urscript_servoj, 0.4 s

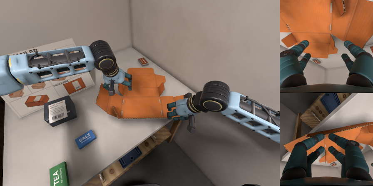R joints 25 65 -33 138 62 -79 -24, 403 -184 107, 33 26 -91, 9 95 30, 9, tips 19 -12 131, 19 12 131, -19 12 131, -19 -13 131. L joints 99 28 -98 96 80 -71 -25, 546 45 167, 35 -12 -93, 11 99 -8, 80, tips 19 48 131, 19 -48 131, -19 -49 131, -19 48 131. Torso joints 650. Base. Head -6 48. Camera 132 -9 568, 66 -7 -75, -10 -100 0
servoj([0.4419, 1.1415, -0.5838, 2.4077, 1.0816, -1.3820, -0.4180]) # right
rq_move(235) # right
set_thumb([0.019, -0.012, 0.131]) # right
set_index([0.019, 0.012, 0.131]) # right
set_middle([-0.019, 0.012, 0.131]) # right
set_ring([-0.019, -0.013, 0.131]) # right
servoj([1.7247, 0.4926, -1.7118, 1.6801, 1.3970, -1.2436, -0.4337]) # left
rq_move(72) # left
set_thumb([0.019, 0.048, 0.131]) # left
set_index([0.019, -0.048, 0.131]) # left
set_middle([-0.019, -0.049, 0.131]) # left
set_ring([-0.019, 0.048, 0.131]) # left
set_torso([0.650])
set_base([0.000, 0.000, 0.0000])
set_head([-0.0987, 0.8388])

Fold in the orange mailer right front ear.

servoj([0.1948, 1.5464, -0.4342, 2.5151, 1.2824, -0.9877, -0.4272]) # right
rq_move(236) # right
set_thumb([0.019, -0.013, 0.131]) # right
set_middle([-0.019, 0.013, 0.131]) # right
set_ring([-0.019, -0.012, 0.131]) # right
servoj([1.6913, 0.2974, -1.7399, 1.5251, 1.3669, -1.2870, -0.3783]) # left
rq_move(71) # left
set_thumb([0.019, 0.049, 0.131]) # left
set_index([0.019, -0.049, 0.131]) # left
set_middle([-0.019, -0.048, 0.131]) # left
set_base([0.000, 0.000, 0.0002])
set_head([-0.0998, 0.8380])
